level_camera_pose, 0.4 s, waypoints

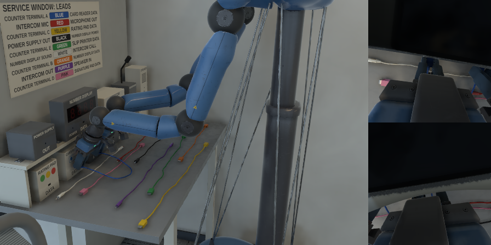R -348 604 1414, -40 91 12, 29 0 96, 29. L -388 605 1282, -44 89 13, 28 0 96, 17. Base. Camera 655, 0 32 95, 100 -1 0
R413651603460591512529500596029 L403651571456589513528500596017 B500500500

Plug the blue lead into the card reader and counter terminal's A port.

L403651571456589513528500596029
